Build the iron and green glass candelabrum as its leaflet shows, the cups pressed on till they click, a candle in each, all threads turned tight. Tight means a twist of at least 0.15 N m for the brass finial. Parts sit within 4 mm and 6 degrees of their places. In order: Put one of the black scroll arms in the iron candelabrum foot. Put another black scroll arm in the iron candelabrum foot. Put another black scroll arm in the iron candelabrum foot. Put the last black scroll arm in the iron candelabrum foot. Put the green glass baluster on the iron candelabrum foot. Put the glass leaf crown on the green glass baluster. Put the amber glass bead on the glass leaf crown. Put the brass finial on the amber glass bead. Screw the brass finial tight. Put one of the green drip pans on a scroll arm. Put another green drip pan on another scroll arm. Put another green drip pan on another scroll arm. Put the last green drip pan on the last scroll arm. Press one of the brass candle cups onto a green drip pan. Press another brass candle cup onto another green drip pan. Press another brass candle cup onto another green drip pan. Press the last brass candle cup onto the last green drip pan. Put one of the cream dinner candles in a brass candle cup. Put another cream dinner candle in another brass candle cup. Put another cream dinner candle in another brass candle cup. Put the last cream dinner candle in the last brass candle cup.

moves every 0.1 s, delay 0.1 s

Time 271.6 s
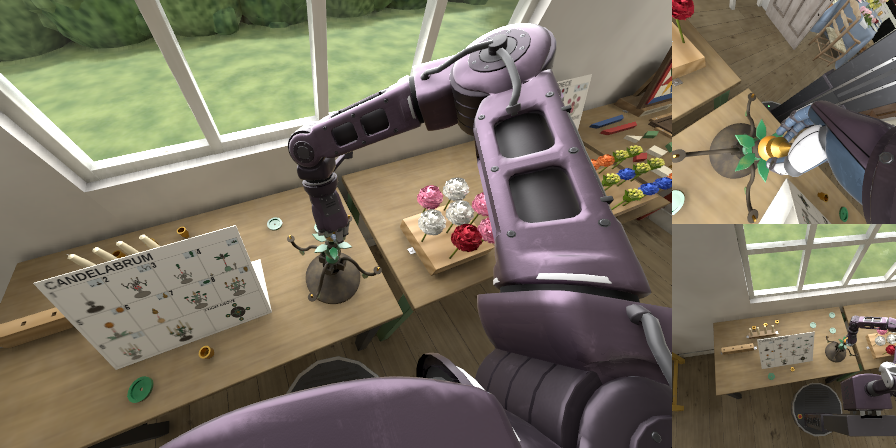C555 R496614326484596522554527421032t513517605i520562606m505562605r492533555l482532550e542533317

hold
hold
hold
R499500498500503500500t500506500i500494500m501495500
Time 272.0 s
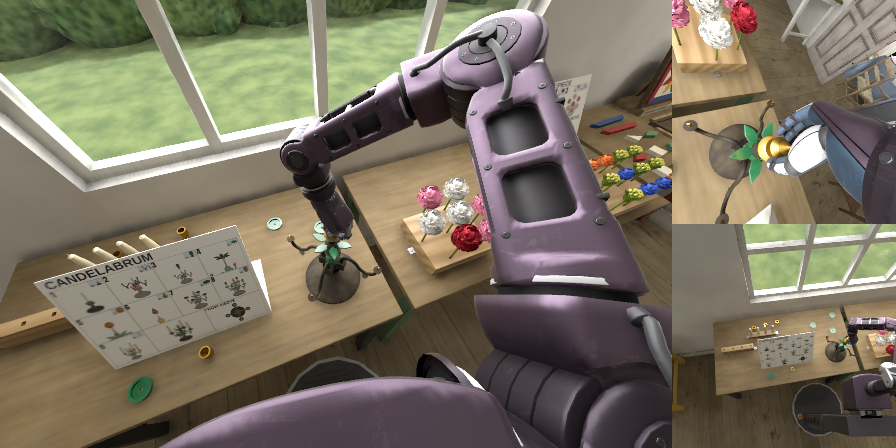C555 R496614326479596516577527442032t513517605i520562606m505562605r492533555l482532550e540531317

R499500498500506500500
R499500498500509500500t500504500i500494500m500495500
R499500498500514500500t500503499i500498500m499500500
R499500498501530500500t501511498i499496499m500497499r500501499l500500499e505501500
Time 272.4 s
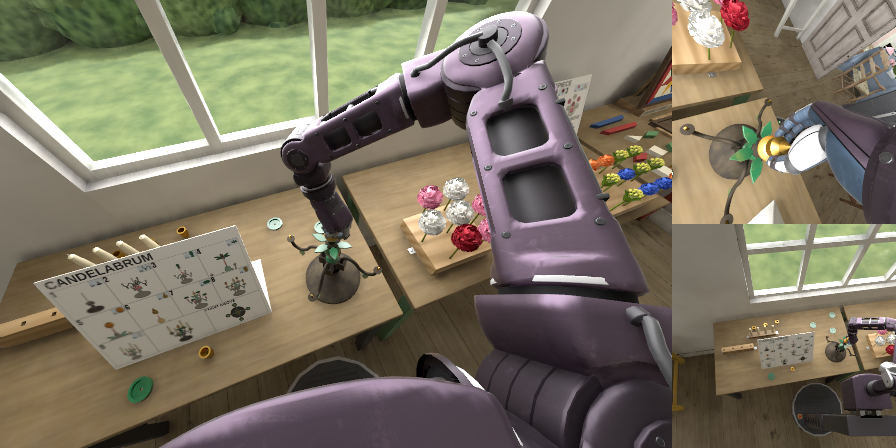C555 R496614326480596518572527436025t512519605i520557606m505557605r492533555l482532550e540531317

R498500497501549500500t502519494i499492497m500494497r500500498l501500498
R498499497501560500500t504523492i498490496m500491496r500500497e513499499
R497499498500565500500l501500498
R498499498500565500500t505522493i498490497r500500498l501500498e527510499
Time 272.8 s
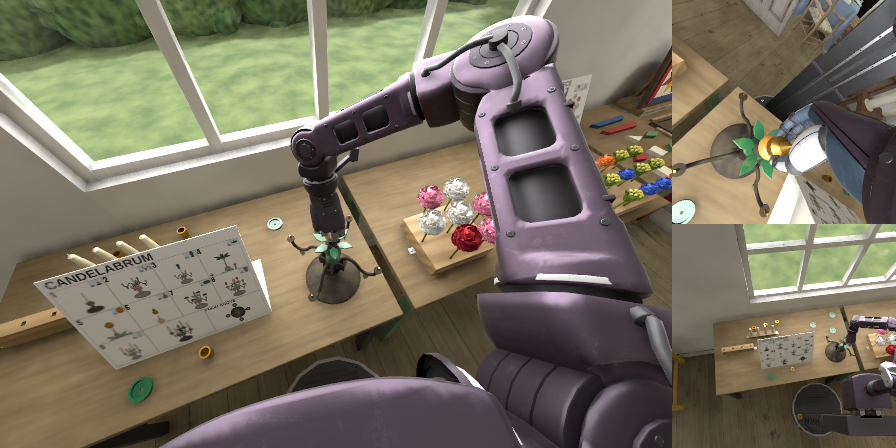C555 R496614326492596526530527409021t511522604i520555605m505556604r492533553l482532548e543532317

R498499498501566500500m500491497r500500498
R498499498501565500500i499489497r500500498l500500498e529506496
R498499499501564500500r500500498l500500498e526500494
R498499500501565500500e526503494
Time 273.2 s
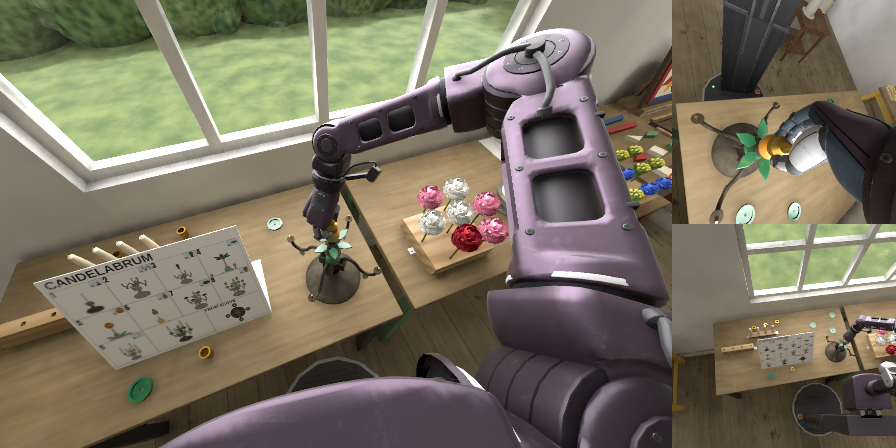C555 R496614326517596522443528423021t510522604i520555605m505556605r492533551l483533546e552534316

R499499500501565500500t507522493r500501498l500501498e526502493
R499499500501563500500e517496494
R500499500501561500500
R500499499501558500500e506492496
